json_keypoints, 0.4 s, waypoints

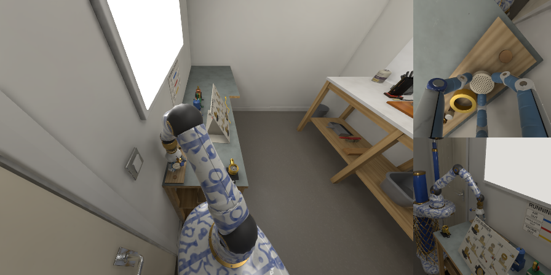R 520 91 36, 0 0 -100, 24 97 0, 41, tips 0 -29 146, 25 14 146, -25 14 147. Base. Camera 14 117 759, 64 -29 -71, -42 -91 0
{"arm": {"points": [520.2, 91.4, 155.7, 512.6, 61.9, 35.7, 527.1, 121.0, 35.6], "thumb": [0.0, -28.7, 146.3], "index": [24.7, 13.8, 146.3], "middle": [-24.7, 13.9, 146.5]}, "base": [0.0, 0.0, 0.000]}

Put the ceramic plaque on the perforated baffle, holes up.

{"arm": {"points": [509.1, 73.8, 191.5, 502.9, 51.6, 71.5, 515.0, 96.0, 71.5], "thumb": [0.0, -15.6, 141.8], "index": [8.1, 4.3, 138.8], "middle": [-7.2, 4.2, 139.0]}}
